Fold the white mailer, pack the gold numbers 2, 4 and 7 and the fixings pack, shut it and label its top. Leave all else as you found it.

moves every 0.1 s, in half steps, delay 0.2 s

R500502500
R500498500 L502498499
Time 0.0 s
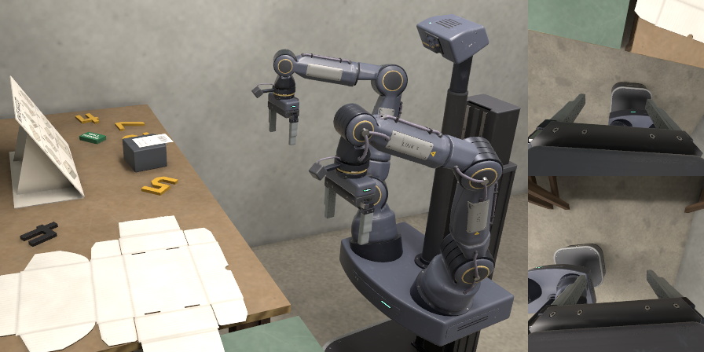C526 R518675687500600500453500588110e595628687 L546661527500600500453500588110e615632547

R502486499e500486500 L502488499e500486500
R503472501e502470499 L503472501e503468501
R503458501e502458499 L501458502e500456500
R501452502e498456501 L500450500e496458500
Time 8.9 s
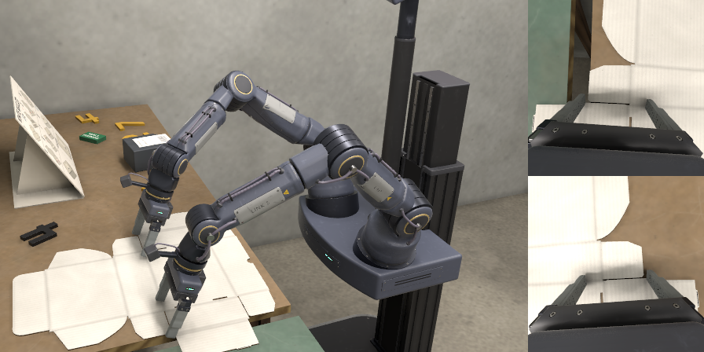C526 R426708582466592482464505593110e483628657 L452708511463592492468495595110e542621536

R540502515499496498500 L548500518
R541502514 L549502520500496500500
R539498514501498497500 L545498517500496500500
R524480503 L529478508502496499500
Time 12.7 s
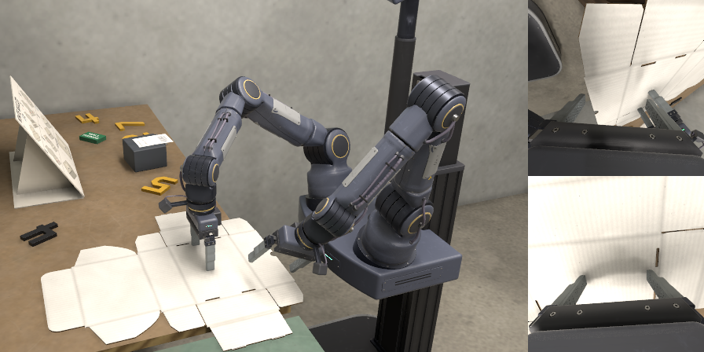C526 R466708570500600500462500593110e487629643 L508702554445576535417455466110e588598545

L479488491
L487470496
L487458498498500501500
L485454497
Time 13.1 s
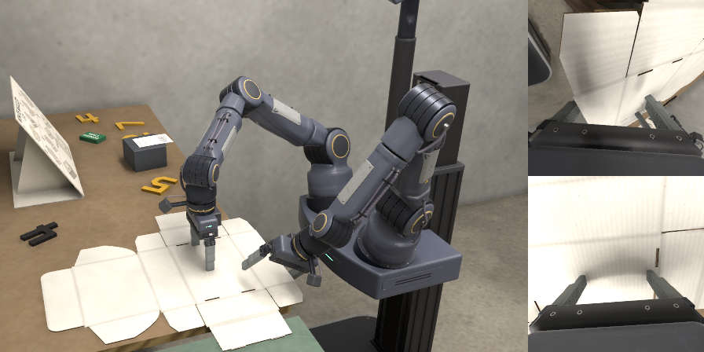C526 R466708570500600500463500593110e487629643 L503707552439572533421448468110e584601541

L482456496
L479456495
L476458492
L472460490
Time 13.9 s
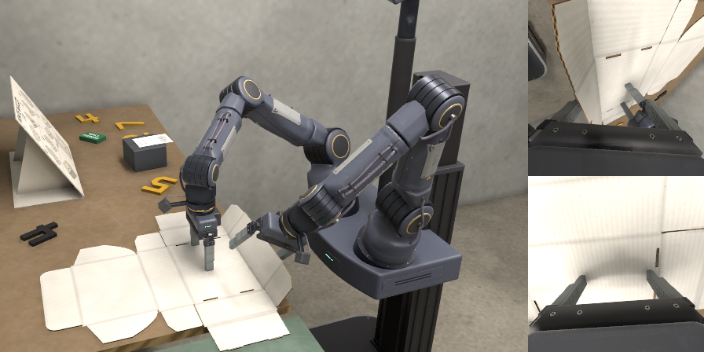C526 R466708570500600500463500593110e487629643 L497692549439572532421447468110e588598547

L459500486508498485500
L459506486508498485500
L459514486507498483500
L461520486505500484500
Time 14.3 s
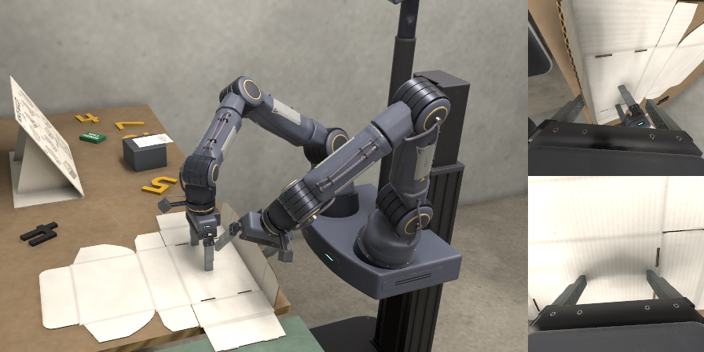C526 R465708570499600500463500593110e487629643 L488689546448577536416459466110e580599545

L464528487506500486500
L468532487507498487500
L471534488505498488500
L477532490503500489500
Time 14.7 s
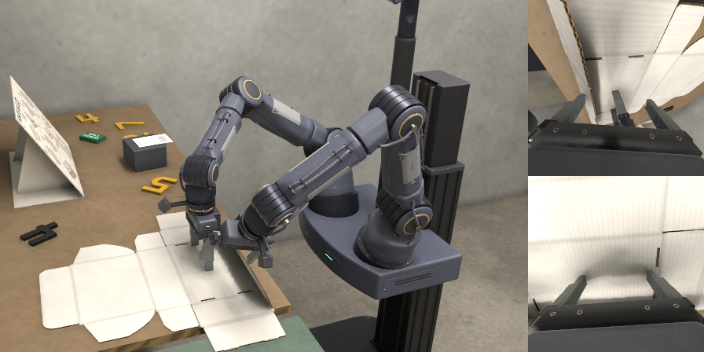C526 R465708570499600500463500593110e487629643 L481692543458581540411472464110e567603542

L482530491503500492500
L485530492500500496500
R504512503 L487526493497498499500
R502506504
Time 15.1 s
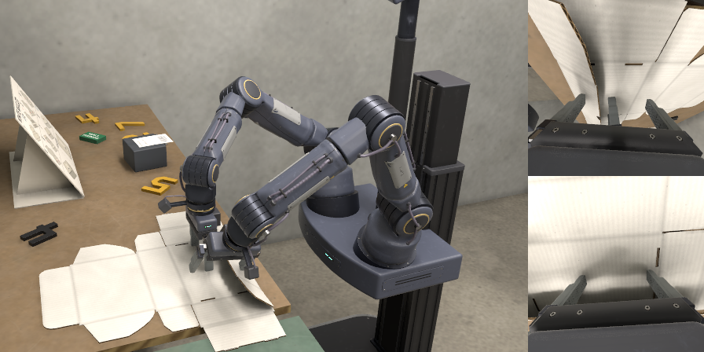C526 R465708570499600500463500593110e487629642 L477697541466583545409483463110e558608540

R499488507
R496470509
R491452509e502488517
R483448511497500499500
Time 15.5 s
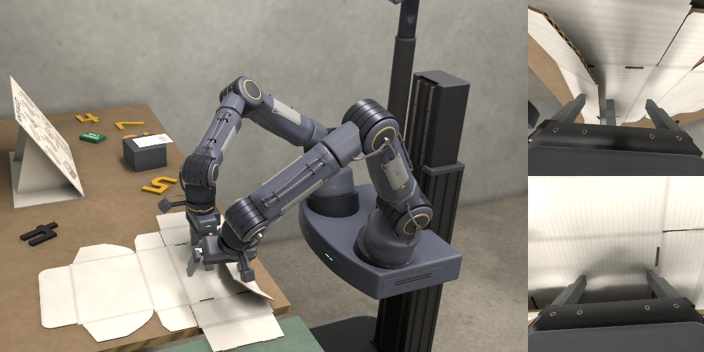C526 R465708571500600500463500593110e487629643 L475698541469584545408486462110e555609540

R464454517491500496500
R445460520486500494500
R430466525480500492500
R422466527477500491500
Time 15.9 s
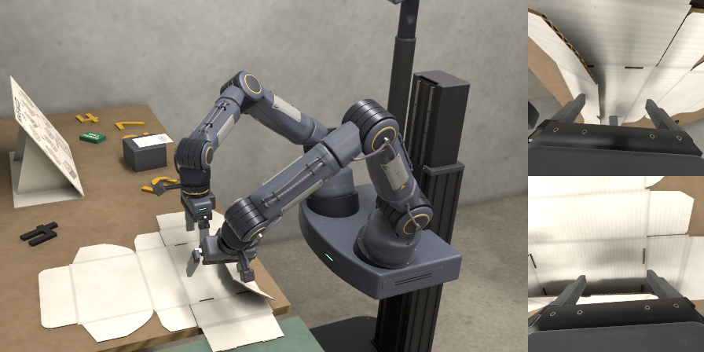C526 R461698573501600497462503593110e487627647 L475698541469584545408486462110e556609540

R418466529475500491500
R420468528475500491500
R420470528477502490500
R422474527476504492500
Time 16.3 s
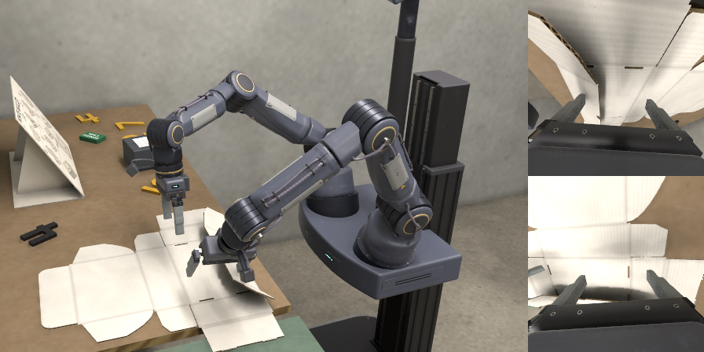C526 R446690578507598482463520591110e483629655 L475698541469584545408486463110e556609540

R426486523473510492500
R428494522469518492500
R429500519467524493500
R429500519467526493500
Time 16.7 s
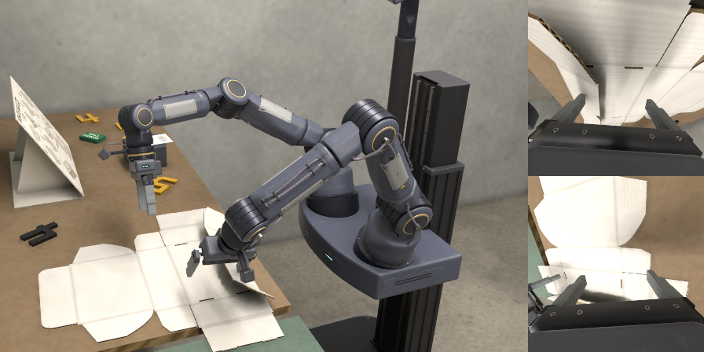C526 R431685583512593467466536587110e478636660 L475699541468584545408486462110e556609540

R429502519466526491500
R435504518467524493500
R457502513478516496500
hold
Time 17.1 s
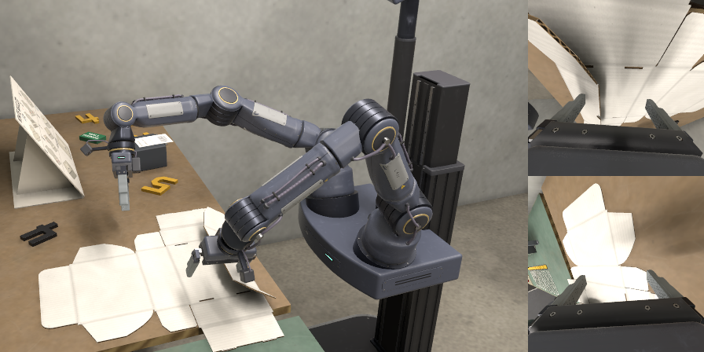C526 R415684588510580441486560579110e473644666 L475699541468584545408486463110e556609540

hold
hold
R500502500
hold
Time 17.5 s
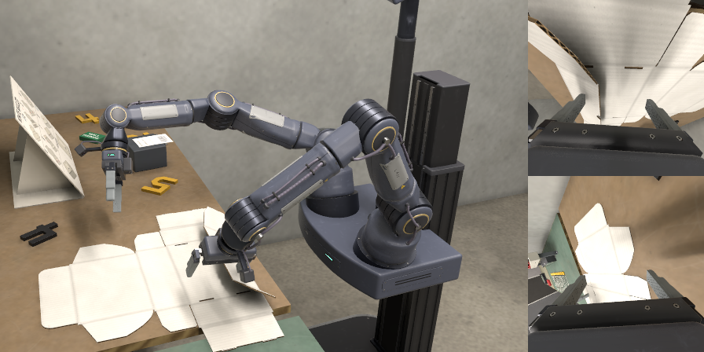C526 R409685589507574433492567573110e472647669 L475699541468584545408485463110e556609540

R500502500500500500460 L513512504494500501460
R503500501500500500460 L539512514493500495460
R503500501500500500460 L560510525490498489460
L569502529491498487500
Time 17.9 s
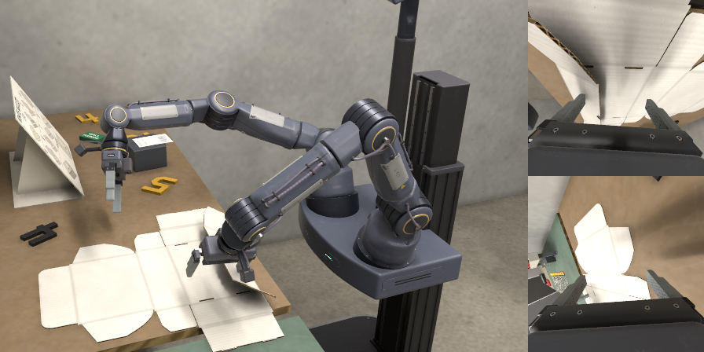C526 R409685590507574433492567574110e472647669 L476699541469584544408486463110e556609540

R503500501501500502460 L571498528491500482460
R503500501501500502460 L571498528493500481460
R501500502500500500468 L565498525493498483460
L551498521494498488460
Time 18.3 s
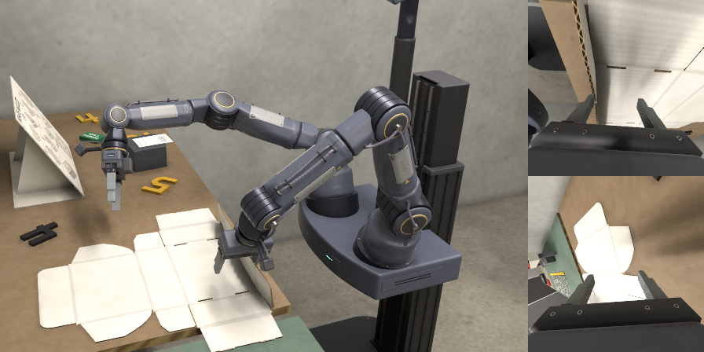C526 R409685589507574433492567574072e472647669 L489699546477589539408492463070e563603545

R502502499 L533500512495500491460
L514500506498502496473
hold
hold
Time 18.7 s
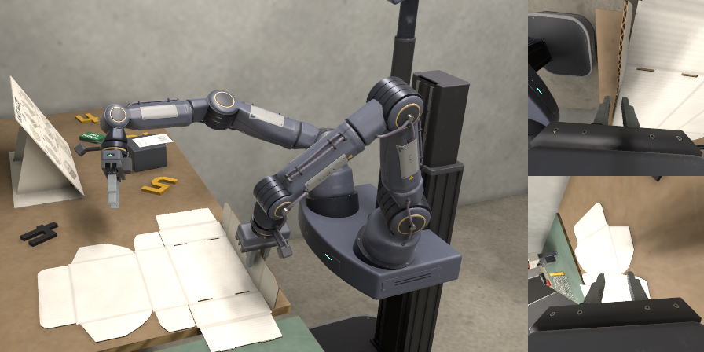C526 R409684590507574433492567574040e472647669 L499699550485593534408499462013e569600549

hold
hold
R501512497496500500500 L503482501502500495500
R499532494490502498500e493524522 L506450503505500488500
R496542493486504498500e490532528 L509426504507498483500
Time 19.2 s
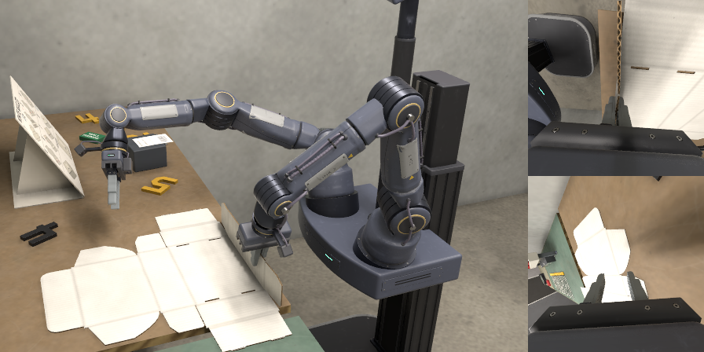C526 R409685589507574433492567574040e472647669 L499699550486593535407500462003e569600549

R498542492484504499500e488532529 L509420504508500480500
R498534492487502500500 L508426503509500482500
R499532494487502500500 L505430502507500483500
R500532496486502498500 L505430502507500483500
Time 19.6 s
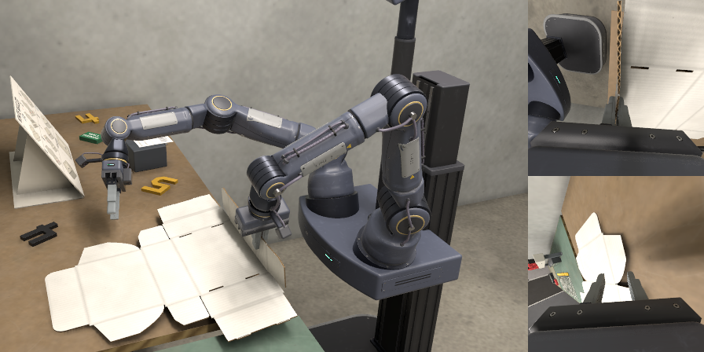C526 R408692588506568427494573568040e470653674 L500685551496592538408511462003e571599550

R500530496486502498500 L505430504507500483500
R500524496490502498500 L505446502507500487500
R501512497496500500500 L504472503
hold
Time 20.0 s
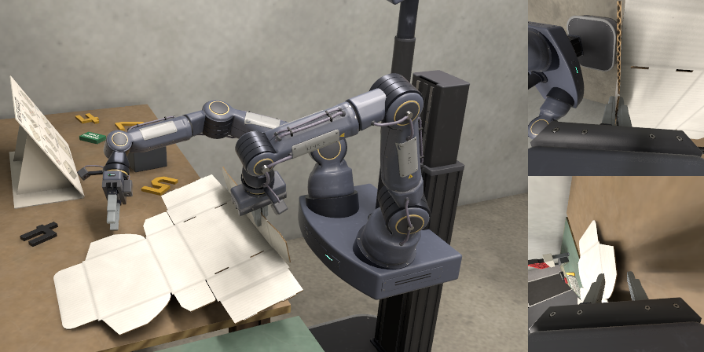C526 R408698587506560420496580560040e469658677 L501670551507590543410525463003e569599551

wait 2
L502502499
hold
R503502501 L502504499
hold
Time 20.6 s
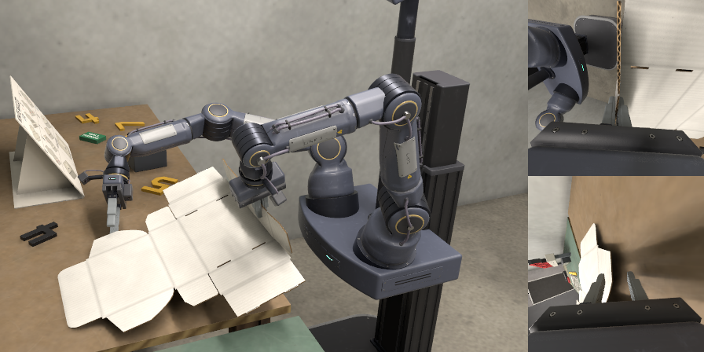C526 R408700586506559419496581559040e468660678 L502667551509589544411527463003e569599551

L502502499
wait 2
R509502482
R515502465
R521498458496498502500
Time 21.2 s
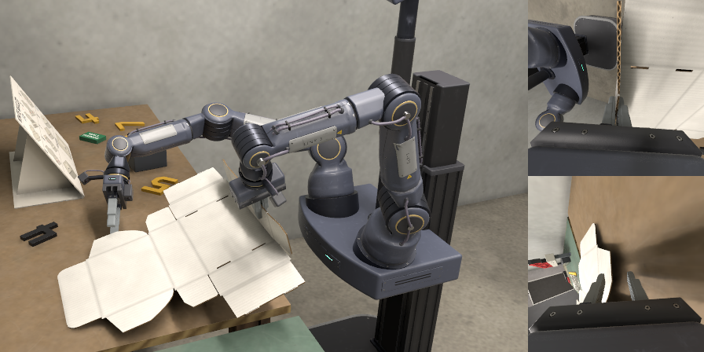C526 R408700586506559419496581559040e468660678 L502667551509589544411527463003e568599551

R520488460492498502500
R517472468484496504500 L504504503
R517456473477492508500 L505510502501500502500
R517444480472488512500 L509522504498500505500
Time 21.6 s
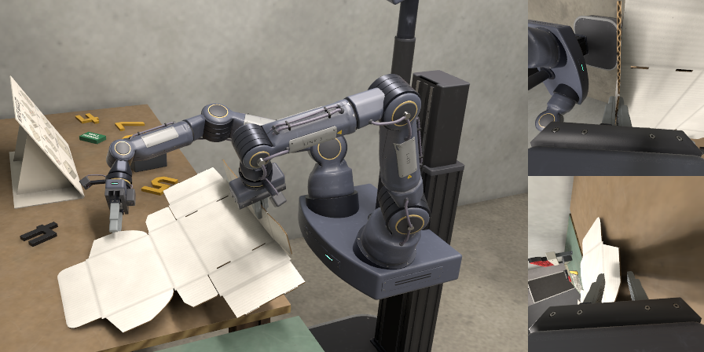C526 R411699579506557418495582557040e468659675 L502667551509589544411527463003e568599551

R518438482469486514500 L512534505497502508500
R517438489467484515500 L515546508495502512500
R518440491468482517500 L517552507495502512500
R520440492469482518500 L516556505492502515500
